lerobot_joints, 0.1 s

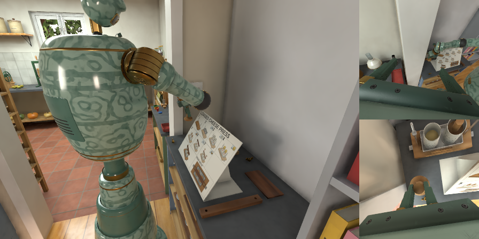R joints 57 20 -67 88 78 -119 -44, 515 -121 204, 27 -16 -95, -62 -79 -5, 25. L joints 60 71 -26 101 -82 85 -66, 464 301 571, 40 -80 -45, -91 -40 -10, 110. Torso joints 467. Base. Camera -392 -657 593, 77 51 -38, 55 -83 -1
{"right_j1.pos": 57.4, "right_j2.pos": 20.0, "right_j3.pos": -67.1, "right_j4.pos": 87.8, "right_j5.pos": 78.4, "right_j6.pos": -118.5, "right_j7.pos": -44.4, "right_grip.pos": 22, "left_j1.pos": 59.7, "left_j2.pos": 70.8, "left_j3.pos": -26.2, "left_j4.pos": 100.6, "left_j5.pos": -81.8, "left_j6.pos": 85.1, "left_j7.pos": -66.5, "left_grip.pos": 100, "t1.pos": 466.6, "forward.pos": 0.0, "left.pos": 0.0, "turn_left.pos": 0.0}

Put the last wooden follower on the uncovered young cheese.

{"right_j1.pos": 58.6, "right_j2.pos": 25.0, "right_j3.pos": -64.5, "right_j4.pos": 86.1, "right_j5.pos": 76.8, "right_j6.pos": -111.8, "right_j7.pos": -60.0, "right_grip.pos": 17, "left_j1.pos": 59.7, "left_j2.pos": 70.8, "left_j3.pos": -26.2, "left_j4.pos": 100.6, "left_j5.pos": -81.8, "left_j6.pos": 85.1, "left_j7.pos": -66.5, "left_grip.pos": 100, "t1.pos": 466.6, "forward.pos": 0.0, "left.pos": 0.0, "turn_left.pos": 0.0}
